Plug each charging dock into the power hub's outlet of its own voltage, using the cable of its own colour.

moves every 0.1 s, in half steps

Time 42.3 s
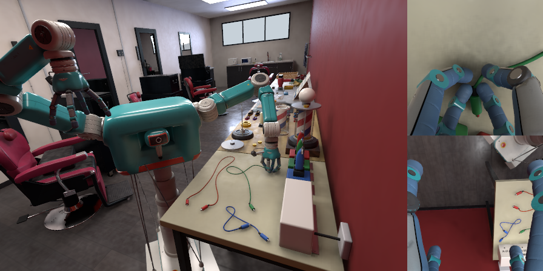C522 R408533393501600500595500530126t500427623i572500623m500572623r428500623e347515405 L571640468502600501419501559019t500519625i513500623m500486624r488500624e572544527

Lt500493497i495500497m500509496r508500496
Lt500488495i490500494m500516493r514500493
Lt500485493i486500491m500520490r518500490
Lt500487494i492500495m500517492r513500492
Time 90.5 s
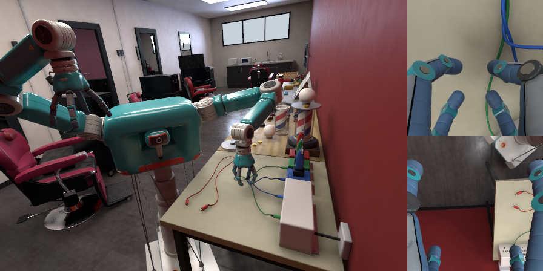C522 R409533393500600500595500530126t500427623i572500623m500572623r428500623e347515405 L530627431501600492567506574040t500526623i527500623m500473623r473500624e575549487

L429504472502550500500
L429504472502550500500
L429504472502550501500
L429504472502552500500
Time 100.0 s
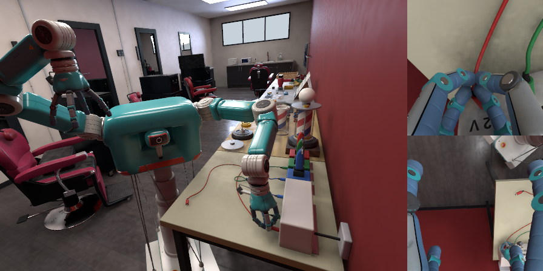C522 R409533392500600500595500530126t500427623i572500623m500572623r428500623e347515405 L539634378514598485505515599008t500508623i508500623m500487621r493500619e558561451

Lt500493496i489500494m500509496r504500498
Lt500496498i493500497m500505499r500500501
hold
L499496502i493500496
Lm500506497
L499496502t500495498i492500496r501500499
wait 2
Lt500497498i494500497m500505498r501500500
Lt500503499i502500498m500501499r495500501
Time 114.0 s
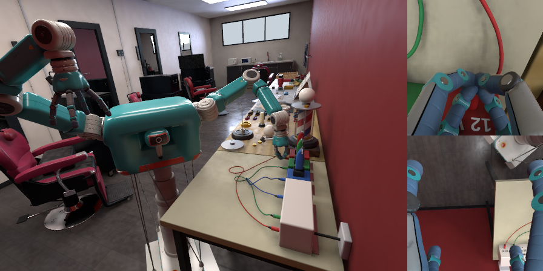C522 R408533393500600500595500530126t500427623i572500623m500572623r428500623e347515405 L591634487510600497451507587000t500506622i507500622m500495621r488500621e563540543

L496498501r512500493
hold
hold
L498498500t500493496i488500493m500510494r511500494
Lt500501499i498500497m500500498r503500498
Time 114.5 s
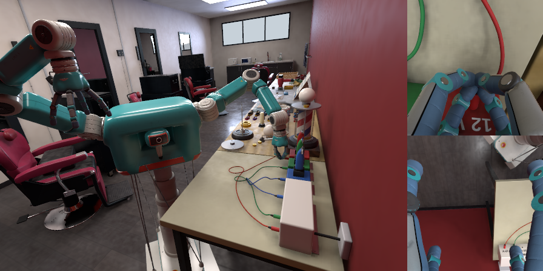C522 R409533393500600500595500530126t500427623i572500623m500572623r428500623e347515405 L591634486510599497451508587000t500507622i507500622m500494621r487500622e563539544

Lt500511501i510500501m500489502r495500501
Lt500514501i514500501m500485502r492500501
Lt500514502i512500502m500484503r492500502
Lt500507501m500486502r492500501
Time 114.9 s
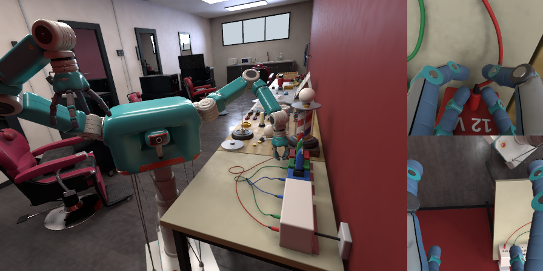C522 R409533393500600500595500530126t500427623i572500623m500572623r428500623e347515405 L591634487510599497451508587026t500521623i519500623m500481623r480500623e563539544

Lm500493501r496500501
Lt500499500m500497500r499500500
Lt500499500r501500500
hold
Lm500499501
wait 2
L497486503
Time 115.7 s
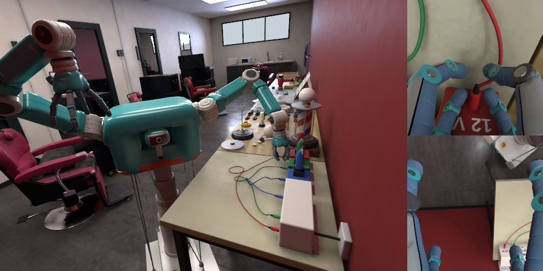C522 R409533393500600500595500530126t500427623i572500623m500572623r428500623e347515405 L590634487510599497451508587029t500521623i520500623m500478624r479500623e563539544

L493470504t500504500i504500500m500495500r496500500
L485450506500500502500t500513500i513500500m500488500r488500500
L476434512t500516500i516500500m500486500r485500500e468498539
L465424517501500504500t500512500e462498545
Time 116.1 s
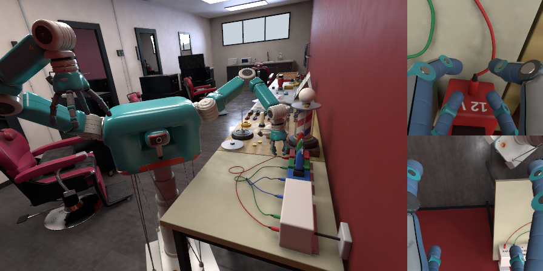C522 R409533393500600500595500530126t500427623i572500623m500572623r428500623e347515405 L587624488510599497451507587048t500531623i530500623m500469624r470500623e558538550

L457418519502500508500e458496548
L457422519502500508500
L461434518501500506500
L470450514501500506500
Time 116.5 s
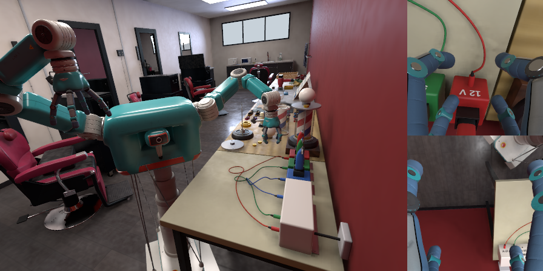C522 R409533393500600500595500530126t500427623i572500623m500572623r428500623e347515405 L578608492505600498451504587060t500537623i537500623m500464624r464500623e549537559

L482466509
L491482504
hold
hold
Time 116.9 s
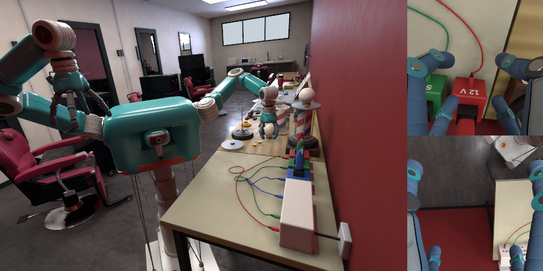C522 R409533393500600500595500530126t500427623i572500623m500572623r428500623e347515405 L576604493504600499451503587060t500537623i537500623m500463624r463500623e547537561

hold
hold
hold
hold
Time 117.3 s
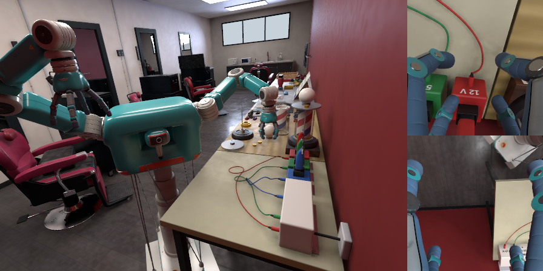C522 R409533393500600500595500530126t500427623i572500623m500572623r428500623e347515405 L576604493504600499451503587060t500537623i537500623m500463624r463500623e547537560

hold
hold
hold
hold
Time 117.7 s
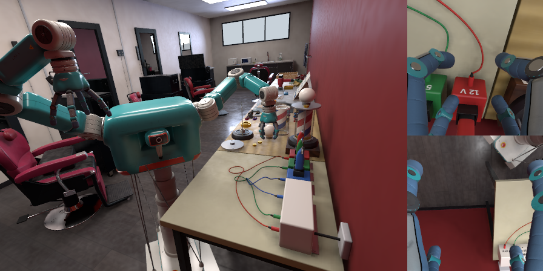C522 R409533393500600500595500530126t500427623i572500623m500572623r428500623e347515405 L576604493504600499451503587060t500537623i537500623m500463624r463500623e547537560

done
